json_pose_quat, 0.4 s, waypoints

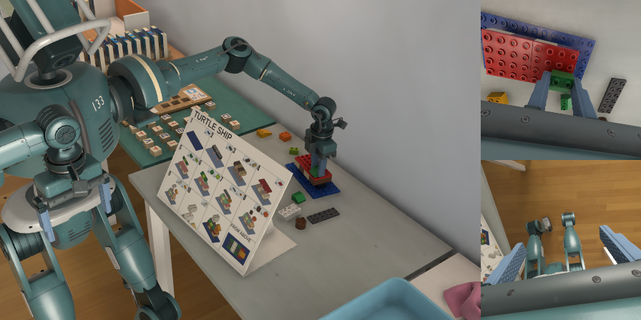R 328 -127 1111, 0 0 -100, 0 -100 0, 110. L 298 661 832, 1 1 -100, 94 -35 1, 31. Base. Camera 1105 -446 1795, -59 57 -57, 69 73 1
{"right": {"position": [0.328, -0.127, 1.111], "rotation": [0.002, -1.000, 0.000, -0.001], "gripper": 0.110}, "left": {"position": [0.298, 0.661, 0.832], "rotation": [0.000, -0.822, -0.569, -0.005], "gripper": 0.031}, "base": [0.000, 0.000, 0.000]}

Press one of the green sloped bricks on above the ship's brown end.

{"right": {"position": [0.330, -0.124, 1.112], "rotation": [0.000, -1.000, 0.000, 0.000]}, "left": {"position": [0.298, 0.662, 0.836], "rotation": [0.005, -0.822, -0.569, -0.009], "gripper": 0.018}}
